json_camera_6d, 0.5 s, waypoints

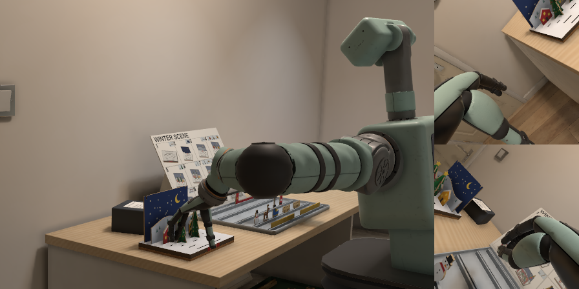R 130 147 1975, -53 85 4, -85 -52 -5, 8, tips 17 45 99, 18 67 106, 3 65 106. L -52 211 1350, -3 99 13, 85 10 -52, 81, tips 13 10 103, 18 -89 104, 3 -90 105. Base. Camera 508, 4 -99 -13
{"right": {"position": [0.130, 0.147, 1.975], "rotation": [0.016, 0.063, -0.998, -0.850, -0.524, -0.047], "gripper": 0.008, "thumb": [0.017, 0.045, 0.099], "index": [0.018, 0.067, 0.106], "middle": [0.003, 0.065, 0.106]}, "left": {"position": [-0.052, 0.211, 1.350], "rotation": [0.528, -0.091, 0.845, 0.849, 0.096, -0.520], "gripper": 0.081, "thumb": [0.013, 0.010, 0.103], "index": [0.018, -0.089, 0.104], "middle": [0.003, -0.090, 0.105]}, "base": [0.000, 0.000, 0.000]}

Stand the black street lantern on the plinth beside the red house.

{"right": {"position": [0.211, 0.135, 2.147], "rotation": [-0.475, -0.104, -0.874, -0.725, -0.516, 0.455], "gripper": 0.008, "thumb": [0.017, 0.046, 0.100], "index": [0.017, 0.066, 0.106], "middle": [0.004, 0.065, 0.106]}, "left": {"position": [-0.052, 0.211, 1.350], "rotation": [0.527, -0.091, 0.845, 0.849, 0.096, -0.520], "gripper": 0.081, "thumb": [0.013, 0.010, 0.103], "index": [0.018, -0.089, 0.104], "middle": [0.003, -0.090, 0.105]}, "base": [0.000, 0.000, 0.000]}
